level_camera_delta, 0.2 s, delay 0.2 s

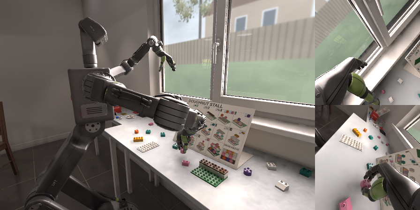R 122 428 795, 0 100 -1, -33 1 94, 23, tips 15 28 124, 23 65 125, 5 67 124, -10 40 61, -21 40 55. L 71 18 1227, 0 100 0, -93 0 -36, 96, tips 15 12 123, 21 -106 124, 4 -106 125, -13 -107 122, -28 -104 102. Base. Camera 1234, -1 22 97, 100 3 0

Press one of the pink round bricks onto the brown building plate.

R548472445500510500486t504529489i498485495m500486494r500501496l500500497 L500500499 B500500500
